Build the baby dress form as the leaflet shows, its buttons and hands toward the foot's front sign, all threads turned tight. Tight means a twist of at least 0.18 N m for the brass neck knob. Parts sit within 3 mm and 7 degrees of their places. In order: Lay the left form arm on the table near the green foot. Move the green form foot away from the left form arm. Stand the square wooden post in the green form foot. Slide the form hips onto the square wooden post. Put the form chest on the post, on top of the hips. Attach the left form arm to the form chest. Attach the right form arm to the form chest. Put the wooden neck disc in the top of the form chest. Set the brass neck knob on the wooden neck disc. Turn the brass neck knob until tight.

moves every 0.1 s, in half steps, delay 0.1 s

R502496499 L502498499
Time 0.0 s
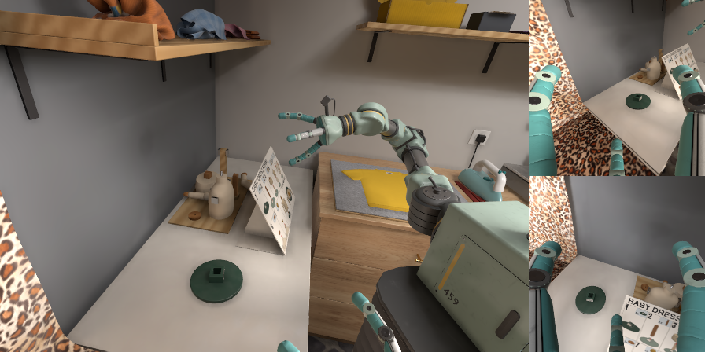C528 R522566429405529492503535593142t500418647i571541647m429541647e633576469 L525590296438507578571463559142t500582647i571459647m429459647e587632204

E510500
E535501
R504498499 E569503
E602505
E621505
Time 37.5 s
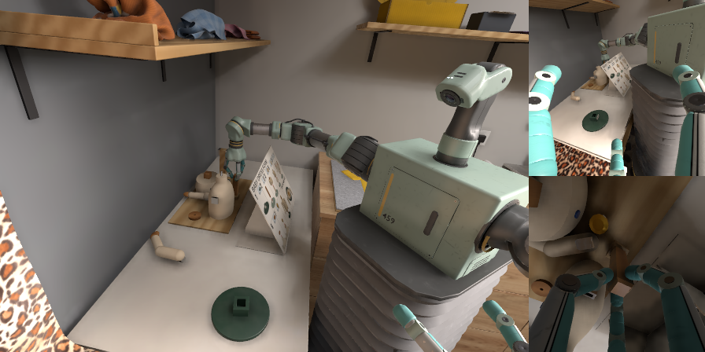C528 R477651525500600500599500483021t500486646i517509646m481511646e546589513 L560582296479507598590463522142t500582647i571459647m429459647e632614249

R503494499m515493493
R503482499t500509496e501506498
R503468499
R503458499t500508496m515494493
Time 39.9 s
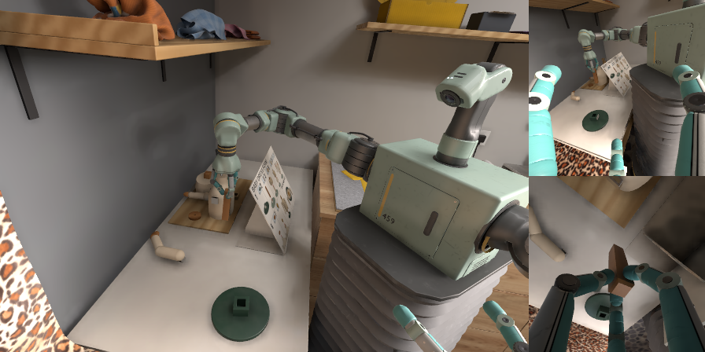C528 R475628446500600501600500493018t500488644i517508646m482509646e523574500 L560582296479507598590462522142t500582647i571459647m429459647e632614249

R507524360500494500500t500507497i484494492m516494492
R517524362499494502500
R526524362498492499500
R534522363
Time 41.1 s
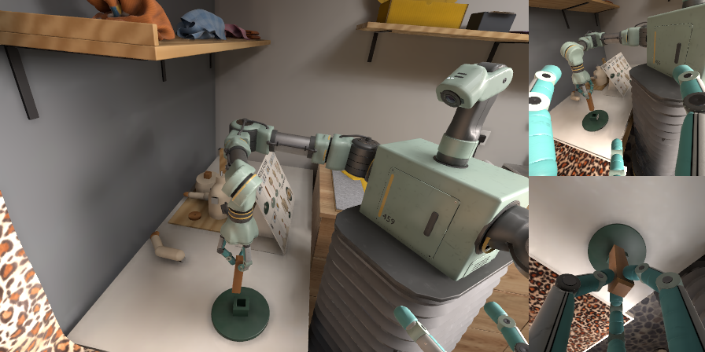C528 R493638377499600501600501503018t500488645i517508646m482509646e490573449 L561582296479507598590463522142t500582647i571459647m429459647e633614249

Rt500506497i483495492
hold
R501498503
hold
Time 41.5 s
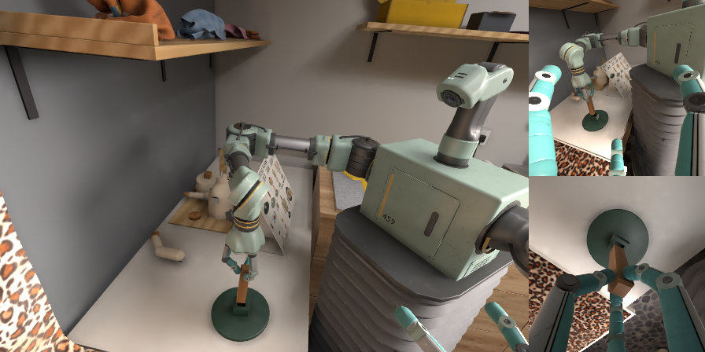C528 R496638372499600501600501503018t500488645i517508646m482509646e488574442 L561582296479507598590463522142t500582647i571459647m429459647e633614249

hold
hold
R501498503
R500498504
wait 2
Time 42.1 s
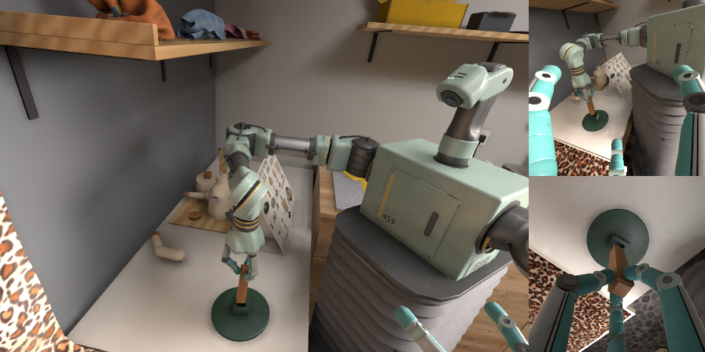C528 R496639372499600500600501503018t500488645i517508646m482509646e488574442 L561582296479507598590463522142t500582647i571459647m429459647e633614249

hold
R496506505500500494500
R493512506498500488500
R491518507498500488500
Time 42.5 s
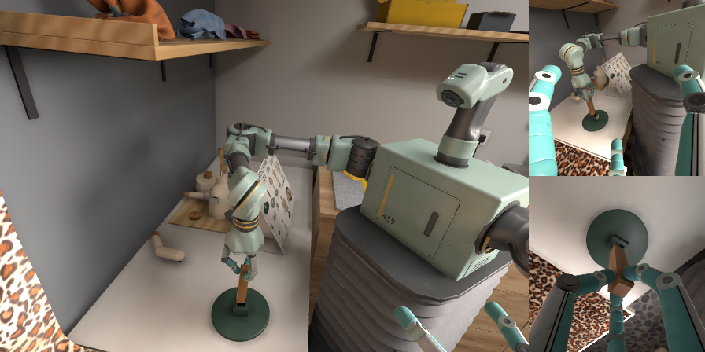C528 R495639373501600501600499503018t500488645i517508646m482509646e488574442 L561582296479507598590463522142t500582647i571459647m429459647e633614249

R494518504499500493500
R497520503
R501522503
R501526503
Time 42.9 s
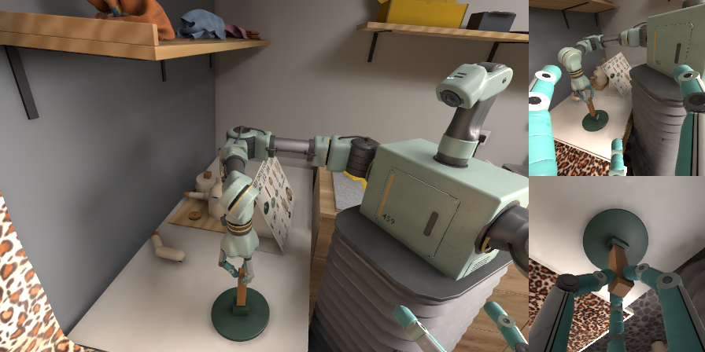C528 R494643373506600500600494503018t500488645i517508646m482509646e489577443 L561582296479507598590463522142t500582647i571459647m429459647e633614249

R501530503
R501532503i482495491m517494492
R502528501
hold
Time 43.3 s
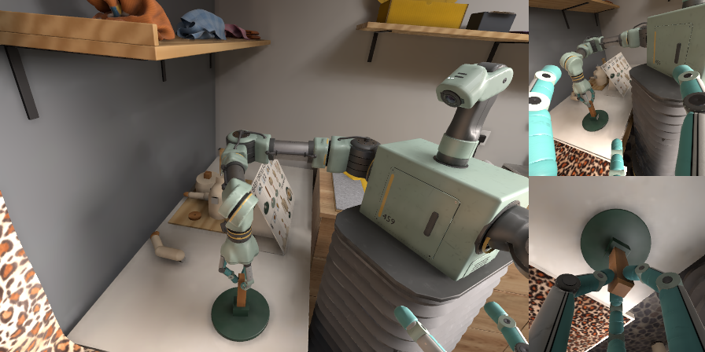C528 R494649373505600500600495503018t500488645i517508646m482509646e489581443 L561582296479507598590463522142t500582647i571459647m429459647e633614249

R501506503t501505498
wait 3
Rt500504498i487496494m513496494
R501494503t500501499i495499498m505499498
R501480503t500499500i501500500m499500500e499484497
